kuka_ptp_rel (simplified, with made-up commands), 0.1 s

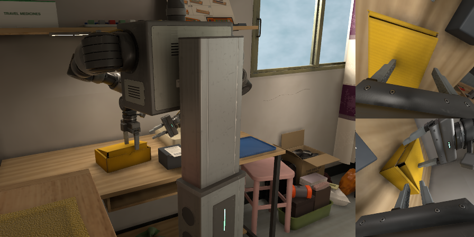R joints 37 53 -85 103 -1 8 -36, 460 -154 119, 38 85 -38, 30 27 91, 24. L joints 81 -7 -116 82 -65 -5 89, 451 -22 100, 0 1 -100, -100 1 0, 90. Torso joints 822. Base. Camera -725 619 593, 75 -60 -27, -63 -78 -3

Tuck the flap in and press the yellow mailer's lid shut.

R: PTP_REL {A1 -0.07, A2 0.14, A3 0.02, A4 0.00, A5 0.04, A6 0.15, A7 -0.04}
L: PTP_REL {A1 -0.39, A2 -0.15, A3 -0.21, A4 -0.39, A5 0.20, A6 -0.21, A7 -0.18}
L: GRIP(90.4)
